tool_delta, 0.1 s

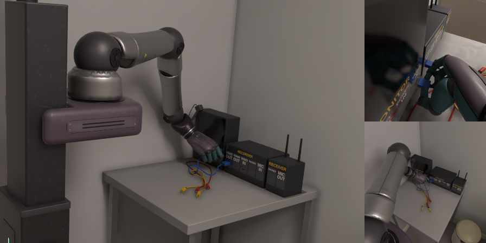R 157 524 1687, 38 87 32, 68 -3 -74, 7, tips 16 31 107, 18 62 109, 6 45 62, -10 43 56, -22 42 51. Base. Camera 556, 2 22 98, 100 -7 0

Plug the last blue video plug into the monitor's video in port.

R501497500498500504493t505525485i505475482m500500500r500500500l501500501
